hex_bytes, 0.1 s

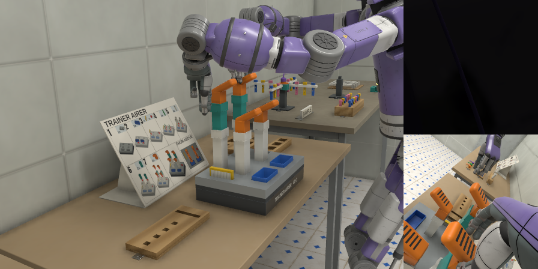R 128 200 1391, 0 100 -1, -54 -1 -84, 45, tips 15 16 124, 23 76 125, 7 77 125, -10 41 63. L -1 230 1073, 0 100 0, -3 0 -100, 20, tips 15 -29 124, 23 -64 126, 6 -64 125, -10 -40 66. Base. Camera 563, -1 27 96, 100 4 0

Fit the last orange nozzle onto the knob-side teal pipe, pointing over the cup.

8018007C180080080086D80080080080D7FF800800800800800800800800800800800800800C95800800800800800800800800800800800800800800800
